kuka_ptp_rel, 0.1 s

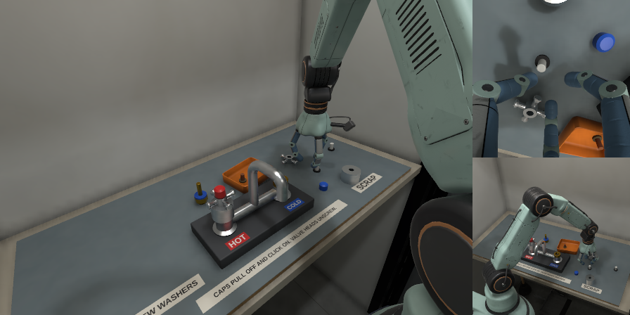R joints 33 28 104 7 41 -128, 400 -265 61, 1 0 -100, -1 100 0, 39, tips 0 -28 146, 24 13 146, -24 14 146. Torso joints 279. Base. Camera -1 254 456, 72 -47 -51, -58 -81 -8

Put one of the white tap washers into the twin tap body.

PTP_REL {A1 0.78, A2 0.19, A3 -0.23, A4 0.12, A5 0.12, A6 -0.86}
GRIP(39.1)
